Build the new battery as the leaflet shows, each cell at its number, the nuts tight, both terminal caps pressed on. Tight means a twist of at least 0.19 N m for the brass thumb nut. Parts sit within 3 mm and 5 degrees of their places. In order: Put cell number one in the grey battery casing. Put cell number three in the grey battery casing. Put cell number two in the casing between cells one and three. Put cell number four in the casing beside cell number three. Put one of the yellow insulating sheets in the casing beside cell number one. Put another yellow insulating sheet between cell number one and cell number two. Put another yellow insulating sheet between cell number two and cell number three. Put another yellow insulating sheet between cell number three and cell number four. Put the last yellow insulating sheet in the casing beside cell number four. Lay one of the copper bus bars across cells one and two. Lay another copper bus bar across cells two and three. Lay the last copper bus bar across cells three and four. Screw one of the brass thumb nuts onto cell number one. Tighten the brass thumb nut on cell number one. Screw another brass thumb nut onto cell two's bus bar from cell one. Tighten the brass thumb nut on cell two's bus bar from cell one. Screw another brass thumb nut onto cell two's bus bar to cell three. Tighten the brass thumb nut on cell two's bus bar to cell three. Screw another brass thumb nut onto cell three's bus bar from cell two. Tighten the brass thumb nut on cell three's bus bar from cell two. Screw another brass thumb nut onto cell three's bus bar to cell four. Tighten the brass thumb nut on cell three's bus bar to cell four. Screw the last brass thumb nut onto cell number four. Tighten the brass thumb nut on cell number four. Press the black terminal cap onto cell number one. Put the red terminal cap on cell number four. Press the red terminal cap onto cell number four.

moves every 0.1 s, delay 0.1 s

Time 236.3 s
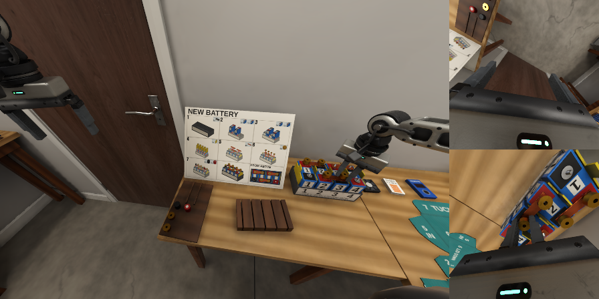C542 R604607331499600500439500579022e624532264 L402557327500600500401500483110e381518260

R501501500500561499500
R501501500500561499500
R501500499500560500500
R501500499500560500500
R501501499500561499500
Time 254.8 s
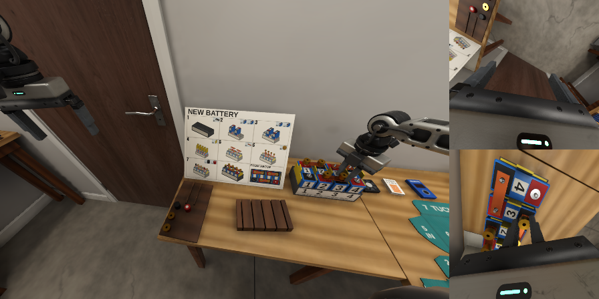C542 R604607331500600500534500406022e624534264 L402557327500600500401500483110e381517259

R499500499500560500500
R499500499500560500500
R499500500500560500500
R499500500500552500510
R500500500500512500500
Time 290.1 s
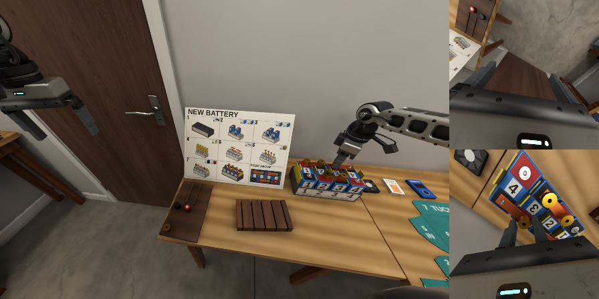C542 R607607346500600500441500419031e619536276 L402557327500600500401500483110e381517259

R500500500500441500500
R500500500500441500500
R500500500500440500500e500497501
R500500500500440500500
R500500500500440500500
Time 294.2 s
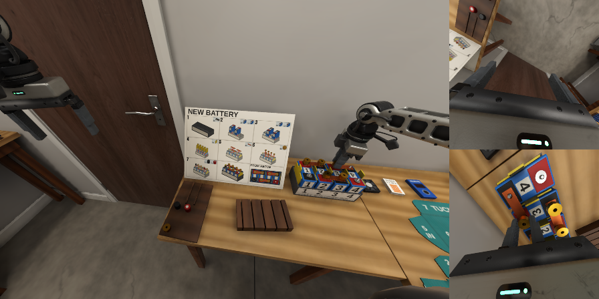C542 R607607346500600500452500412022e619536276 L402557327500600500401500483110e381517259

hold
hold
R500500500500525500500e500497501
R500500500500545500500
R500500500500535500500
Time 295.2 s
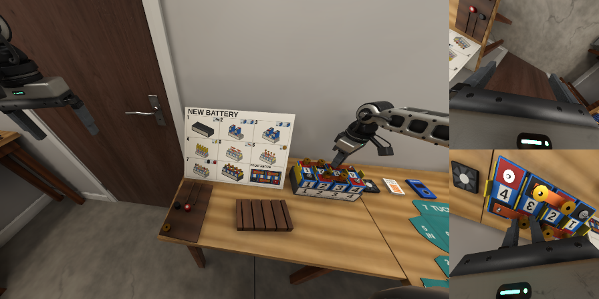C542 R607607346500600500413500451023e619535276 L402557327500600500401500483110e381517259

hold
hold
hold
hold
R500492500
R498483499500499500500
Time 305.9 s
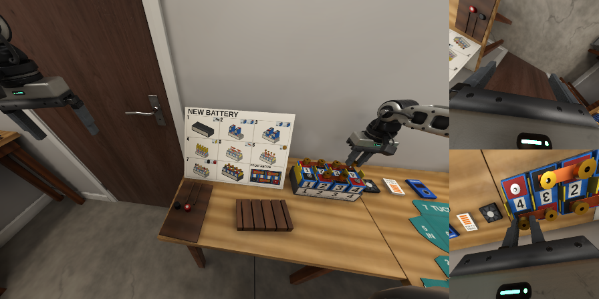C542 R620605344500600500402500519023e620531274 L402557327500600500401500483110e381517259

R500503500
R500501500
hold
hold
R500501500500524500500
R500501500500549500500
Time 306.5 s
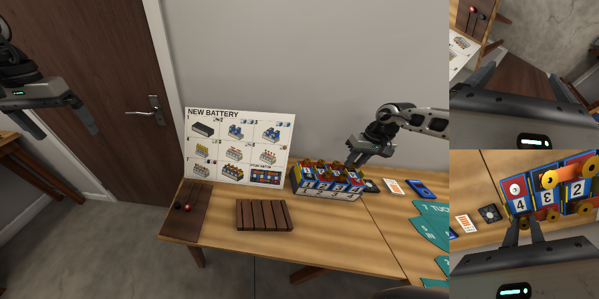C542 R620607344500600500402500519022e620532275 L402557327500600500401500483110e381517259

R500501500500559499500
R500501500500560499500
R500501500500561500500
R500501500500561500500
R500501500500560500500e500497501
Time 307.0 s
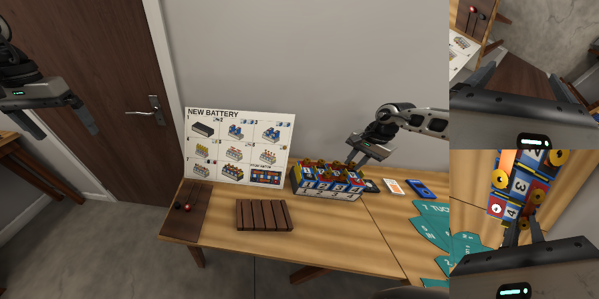C542 R620607344500600500464500593022e620532274 L402557327500600500401500483110e381517259

R500501500500560500500
R500501500500560500500
R500501500500560499500
R500501500500561499500
R500501500500561500500
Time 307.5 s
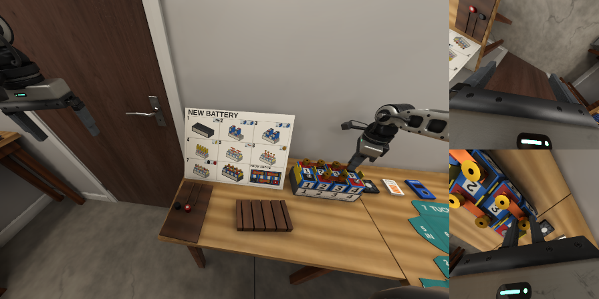C542 R620608344500600500568500574022e620532275 L402558327500600500401500483110e381517259

R500501500500560500500e500498500 Le501500500
R500501500500560500500
R500501500500560500500
R500501500500561500500
R500501500500561499500
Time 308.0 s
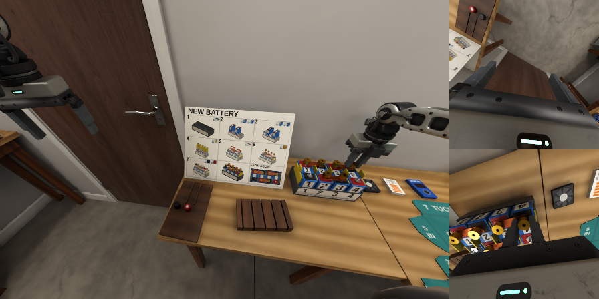C542 R620607344500600500596500472022e620531275 L402557327500600500401500483110e381516259

R500501500500560499500e501498501
R500501500500560500500
R500501500500561500500
R500501500500561500500
R500501500500560500500
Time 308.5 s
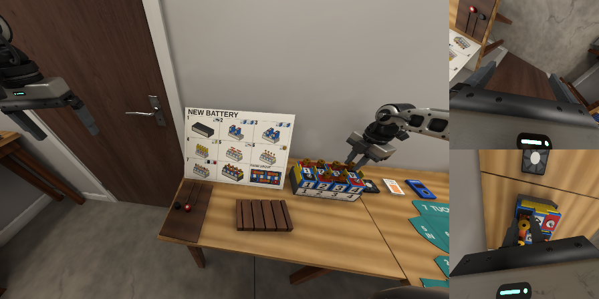C542 R620608344500600500517500401022e620532275 L402558327500600500401500483110e381516259

R500501500500560500500e500497501 Le500500499
R500501500500560500500
R500501500500560500500
R500501500500552500510
R500501500500511500509
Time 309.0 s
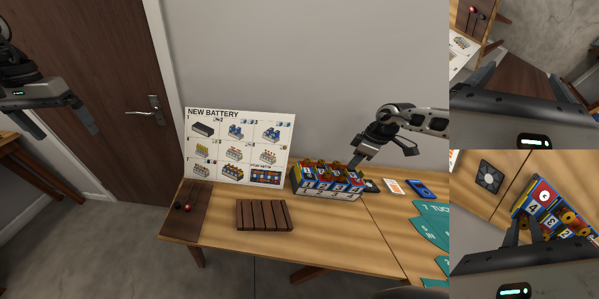C542 R620607344500600500419500441022e620531275 L402557327500600500401500483110e381516259

R500501500500467500500
R500499500500445500500
R500499500500440500500e501499500
R500499500500439500500
R500500500500439500500
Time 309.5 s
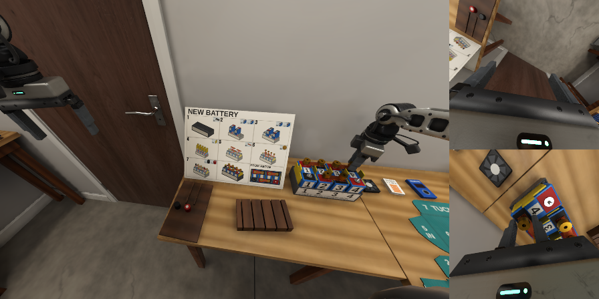C542 R620608344500600500455500411031e620531275 L402557327500600500401500483110e381516259

R500500500500440500500
R500500500500440500500
R500500500500440500500e500498501 Le500500499
R500499500500440500500 Le500504501
R500499501500440500500
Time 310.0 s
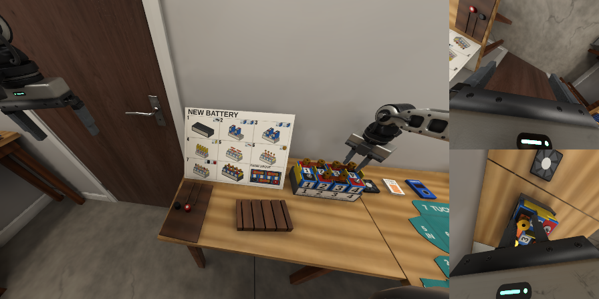C542 R620608343500600500560500420031e620532274 L402557327500600500401500483110e381516259

R500500500500439500500
R500500500500439501500
R500499500500440500500
R500499500500440500500
R500500499500440500500e501499501
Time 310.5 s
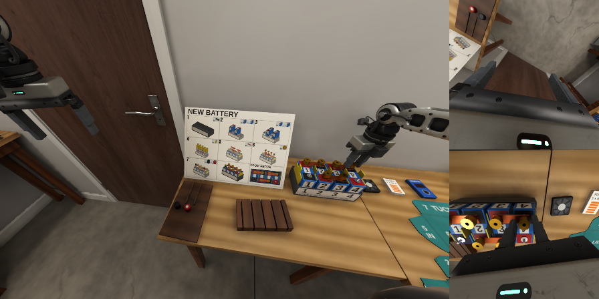C542 R620607344500600500598500519031e620532274 L402557327500600500401500483110e381517259

R501500500500440500500
R500499501500440500500
R500500500500439500500
R500500500500439500500
R500500499499440500500e500498501
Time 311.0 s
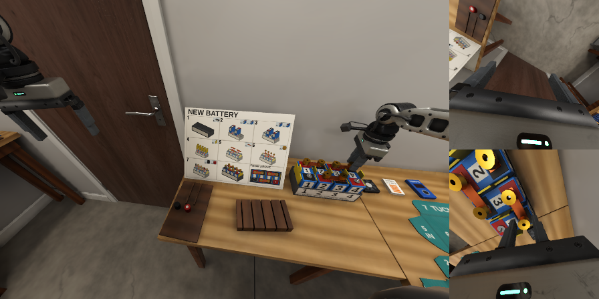C542 R620607344500600500527500596031e620532274 L402558327500600500401500483110e381517259

R500499500499440500500
R500499501500440500500
R500500500500440500500
R500500500500439500500
R500500500500443500500
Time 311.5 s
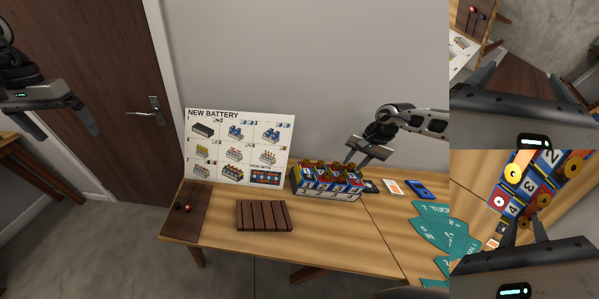C542 R620607344500600500426500567031e620533274 L402558327500600500401500483110e381517259

R500500500500464500500
hold
hold
hold
R500500500500525500482
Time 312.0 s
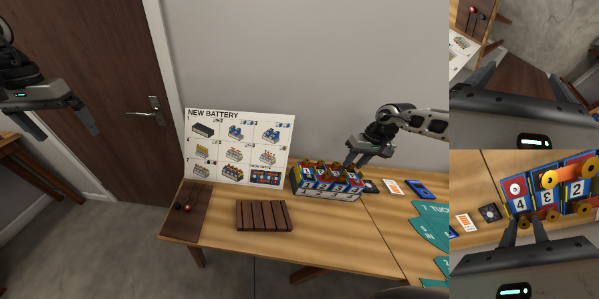C542 R620607344500600500402500519031e620533274 L402558327500600500401500483110e381517259

R500500500500549500500e499497501 Le501500500
R500500500500559500500
R500499500500560500500
R500500499500561500500
R500501500500561500500
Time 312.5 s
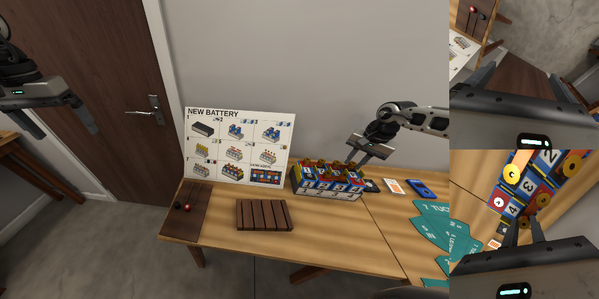C542 R620606344500600500444500583022e620531274 L402557327500600500401500483110e381516259

R500501500500560500500
R500501500500560500500e501498501
R500501500500560500500
R500501500500560500500
R500501500500561500500
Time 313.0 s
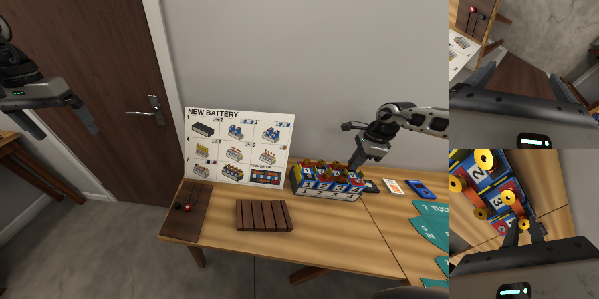C542 R620607344500600500550500587022e620532274 L402557327500600500401500483110e381516259

R500501500500561500500
R500501500500560500500e500497501 Le500501500
R500501500500560500500
R500501500500561500500
R500501500500561500500
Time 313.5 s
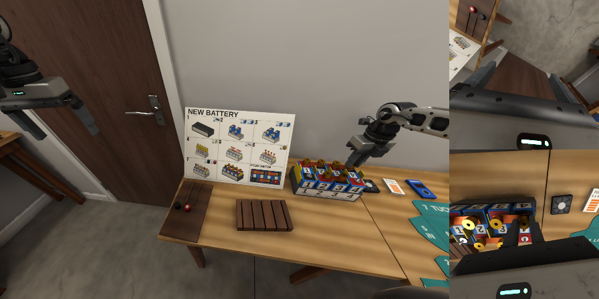C542 R620606344500600500600500494022e620531274 L402557327500600500401500483110e381516259

R500501500500560500500
R500501500500560500500
R500501500500560500500
R500501500500561500500e499497502 Le500500500
R500501500500561500500
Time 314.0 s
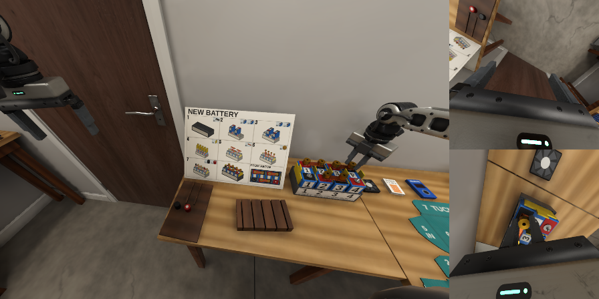C542 R620607344500600500539500408022e620532274 L402557327500600500401500483110e381516259

R500501500500560500500
R500501500500560500500
R500501500500560500500
R500501500500561500500
R500501500500553500510
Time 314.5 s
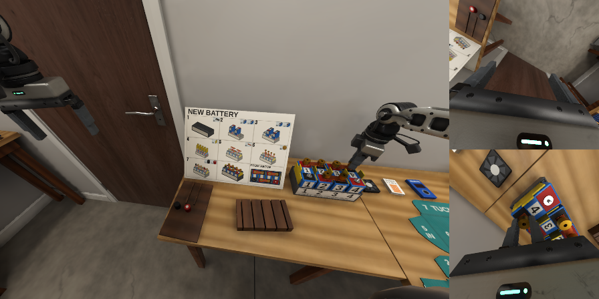C542 R620607344500600500434500425022e620531274 L402557327500600500401500483110e381516259

R500500500500511500500
R500500500500466500500e499497501 Le500500500
R500500500500444500500
R500499501500440500500
R500500500499440500500
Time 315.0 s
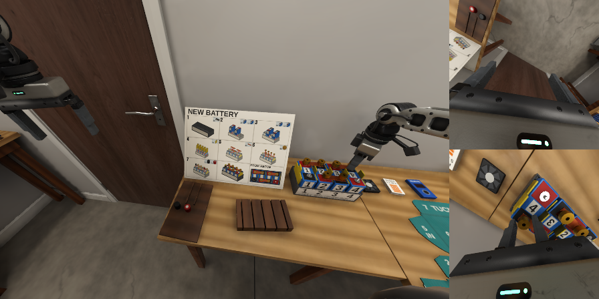C542 R620607344500600501436500423032e620531274 L402557327500600500401500483110e381516259

R500500500500440500500
R500500500500439500500
R500500500500439500500
R500500500500440500500e501499501
R500500500500440500500
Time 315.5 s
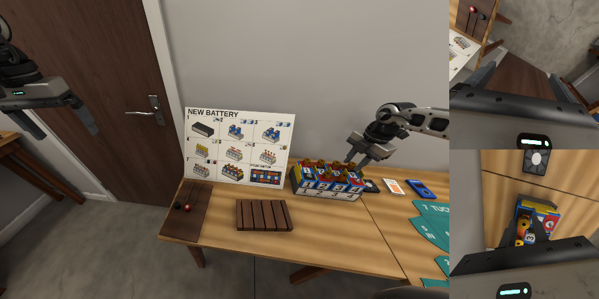C542 R620607344500600500541500409032e620532274 L402557327500600500401500483110e381516259

R500500500500440500500
R500500500500440500500
R500500500500440500500
R500500500500439500500
R500500499499439500500e499497501 Le500500499
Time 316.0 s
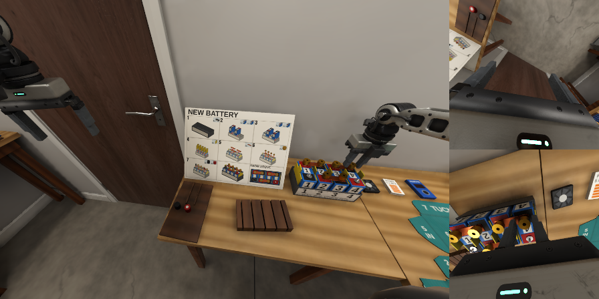C542 R620607344500600500600500496032e620532274 L402558327500600500401500483110e381516259

R500500500499440500500
R500499501500440501500
R500501500500440501500
R501500500500440500500
R501500500500439500500
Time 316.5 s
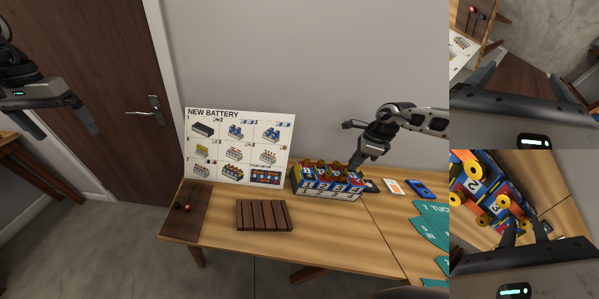C542 R620607344500600500548500588032e620532274 L402557327500600500401500483110e381516259

R500500500500439500500
R500500500500440500500
R500500500500440500500e500497500 Le500501500
R500500500500440500500
R499500500500440500500
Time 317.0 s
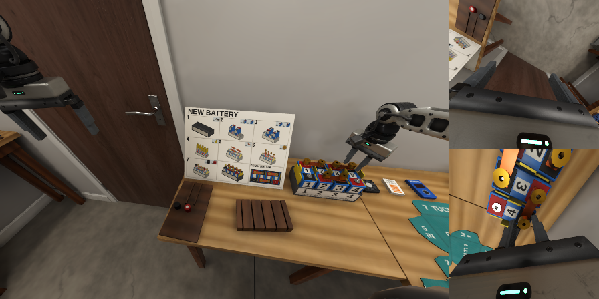C542 R620607344500600500442500581032e620532274 L402557327500600500401500483110e381516259

R500500500500444500500
R501500500500464500500
hold
R500500500499498500500
hold
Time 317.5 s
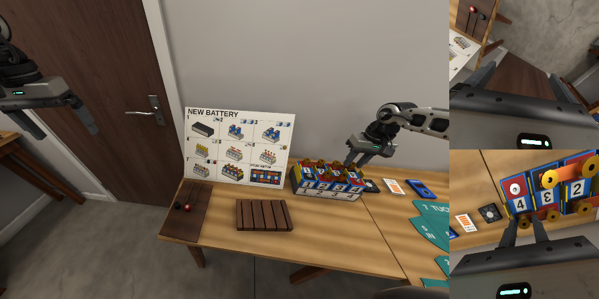C542 R620607344500600501402500519032e620532274 L402557327500600500401500483110e381516259

R499500500500500500500
hold
hold
R500500500500525500481
R500500500500549500500
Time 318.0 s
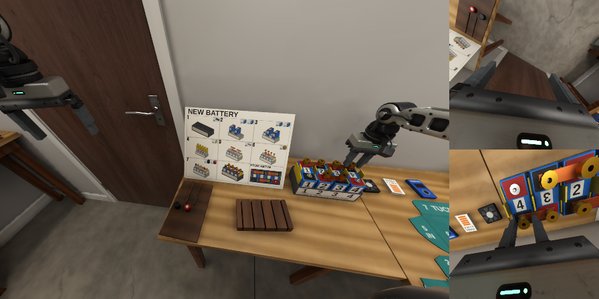C542 R620607344500600500402500519032e620532274 L402557327500600500401500483110e381516259

R500500500500559500500
R500500500500560500500e500498501
R500500500500561500500 Le500502501
R500500500500561500500
R500500500500560500500e500498501
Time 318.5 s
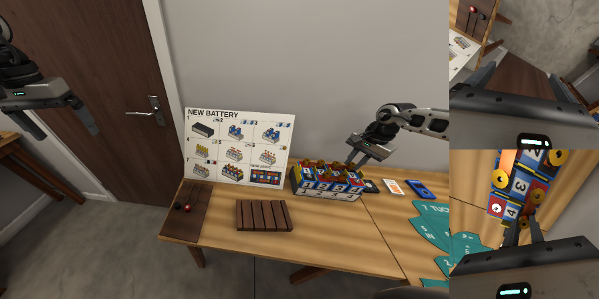C542 R620607344500600500464500593022e620532274 L402557327500600500401500483110e381516259

R500500500500560500500
R500500500500561500500
R500500500500561500500
R500500500500560500500
R500500500500560500500
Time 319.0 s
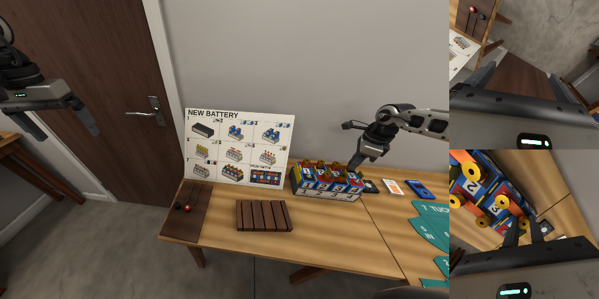C542 R620608344500600500568500573022e620533274 L402558327500600500401500483110e381517259

R500500500500560500500e499497502 Le501500500
R500500500500561500500
R500500500500561500500
R500500500500560500500
R500500500500560500500
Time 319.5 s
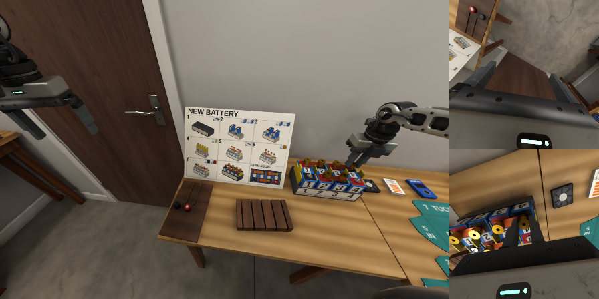C542 R620606344500600500596500471022e620531274 L402557327500600500401500483110e381516259

R500500500500560500500
R500500500500561500500
R500500500500561500500e500498501
R500500500500560500500 Le500503502
R500500500500560500500
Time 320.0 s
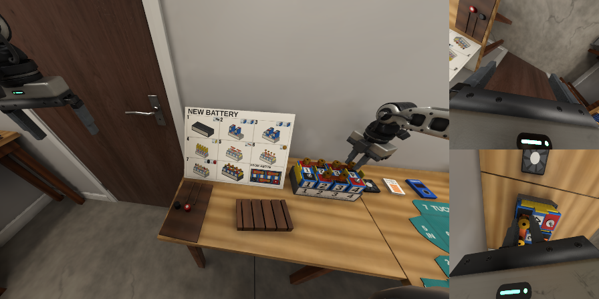C542 R620607344500600500517500401022e620531274 L402557327500600500401500483110e381516259

R500500500500560500500e500498501
R500500500500561500500
R500500500500561500500
R500500500500552500510
R500500500500511500500
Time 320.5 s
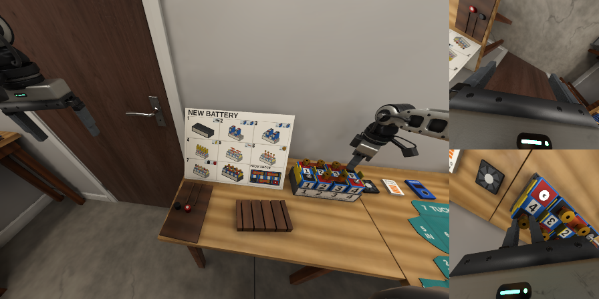C542 R620608344500600500419500441022e620532275 L402558327500600500401500483110e381517259

R500500500500467500500
R500500500500444500500
R500500500500440500500
R500500500500440500500e500498501 Le501500500
R500500500500439500500
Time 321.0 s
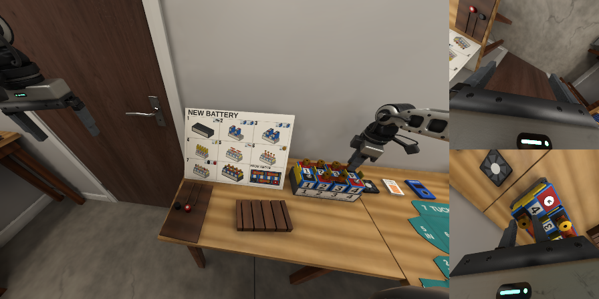C542 R620608344500600500455500411032e620532274 L402558327500600500401500483110e381517259

R500499500500439500500
R500500499500440500500
R500501500500440500500
R500501500500440500500
R500500500500439500500e501499501
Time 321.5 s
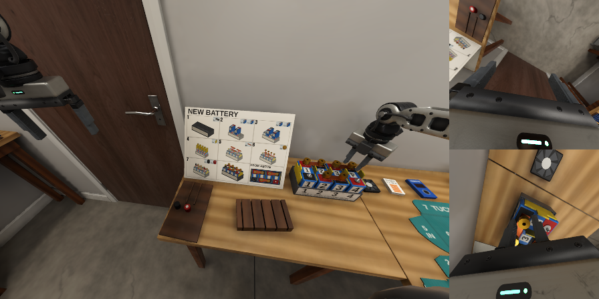C542 R620607344500600500560500420032e620531274 L402557327500600500401500483110e381516259

R500500500500439500500
R500500500500440500500
R500500500500440500500
R500500500500440500500
R500500500500440500500e499498501 Le500500499
